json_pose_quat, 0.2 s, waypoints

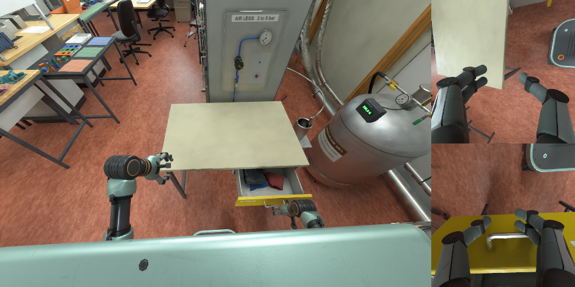R 267 -376 701, 14 0 -99, 0 100 0, 40, tips 0 -29 145, 12 28 146, -12 28 147. L 415 189 1000, 40 -26 -88, -91 0 -41, 55, tips 0 36 145, 12 -35 146, -12 -36 146. Base. Head -3 55. Camera 121 -4 1592, 57 -3 -82, -5 -100 0
{"right": {"position": [0.267, -0.376, 0.701], "rotation": [0.069, -0.001, 0.998, 0.001], "gripper": 0.040, "thumb": [0.000, -0.029, 0.145], "index": [0.012, 0.028, 0.146], "middle": [-0.012, 0.028, 0.147]}, "left": {"position": [0.415, 0.189, 1.000], "rotation": [0.056, -0.665, 0.706, -0.238], "gripper": 0.055, "thumb": [0.000, 0.036, 0.145], "index": [0.012, -0.035, 0.146], "middle": [-0.012, -0.036, 0.146]}, "base": [0.000, 0.000, 0.000], "head": [-0.051, 0.960]}

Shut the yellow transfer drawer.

{"right": {"position": [0.303, -0.376, 0.702], "rotation": [0.078, 0.004, 0.997, 0.001], "thumb": [0.000, -0.030, 0.145], "index": [0.012, 0.029, 0.147], "middle": [-0.012, 0.027, 0.146]}, "left": {"position": [0.415, 0.189, 0.999], "rotation": [0.055, -0.665, 0.706, -0.237], "index": [0.012, -0.036, 0.146]}, "head": [-0.053, 0.961]}
